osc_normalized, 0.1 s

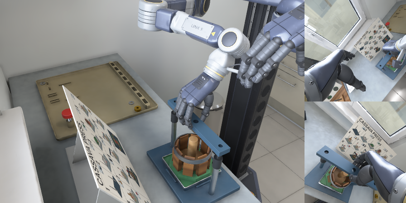R 433 186 220, -1 0 -100, 99 -13 -1, 31, tips 16 24 124, 22 70 126, 4 70 125, -12 70 121, -28 66 109. L 447 374 471, 0 0 -100, -88 48 0, 96, tips 15 12 123, 21 -106 124, 4 -106 125, -13 -107 122, -28 -104 102. Base. Camera 887 595 725, -48 -65 -59, -80 59 -1

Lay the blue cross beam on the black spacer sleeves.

[0.003, 0.004, -0.020, 0.000, 0.000, 0.000, 0.66, 0.000, 0.000, 0.000, 0.000, 0.000, 0.000, 0.000, 0.000, 0.000, 0.000, 0.000, 0.000, 0.000, 0.000, 0.000, 0.000, 0.000, 0.000, 0.000, 0.000, 0.000, -1.00, 0.000, 0.000, 0.000, 0.000, 0.000, 0.000, 0.000, 0.000, 0.000, 0.000, 0.000, 0.000, 0.000, 0.000, 0.000, 0.000, 0.000, 0.000]
